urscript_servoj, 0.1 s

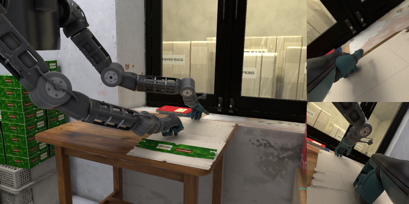R joints 29 -12 -57 42 -32 7 58, 517 254 13, 27 54 -80, 55 59 59, 0, tips 21 44 80, 17 48 124, 6 43 74, -10 40 66. L joints 27 14 4 57 -25 -73 75, 586 496 2, 0 0 -100, -20 -98 0, 0, tips 64 -96 80, 23 -80 105, 5 -86 111, -13 -78 106. Torso joints 372. Camera 671 -836 383, -22 95 -20, 97 22 0
servoj([0.4975, -0.2072, -1.0021, 0.7372, -0.5671, 0.1286, 1.0136]) # right
rq_move(255) # right
set_thumb([0.021, 0.044, 0.080]) # right
set_index([0.017, 0.048, 0.124]) # right
set_middle([0.006, 0.043, 0.074]) # right
set_ring([-0.010, 0.040, 0.066]) # right
servoj([0.4663, 0.2407, 0.0628, 0.9907, -0.4386, -1.2688, 1.3073]) # left
rq_move(255) # left
set_thumb([0.064, -0.096, 0.080]) # left
set_index([0.023, -0.080, 0.105]) # left
set_middle([0.005, -0.086, 0.111]) # left
set_ring([-0.013, -0.078, 0.106]) # left
set_torso([0.372])

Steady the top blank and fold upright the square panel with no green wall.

servoj([0.4943, -0.2118, -0.9963, 0.7216, -0.5695, 0.1318, 1.0070]) # right
set_thumb([0.021, 0.044, 0.081]) # right
set_index([0.017, 0.047, 0.124]) # right
set_middle([0.007, 0.043, 0.074]) # right
servoj([0.4592, 0.2392, 0.0645, 1.0060, -0.4347, -1.2782, 1.3026]) # left
set_index([0.023, -0.081, 0.105]) # left
set_middle([0.005, -0.084, 0.111]) # left
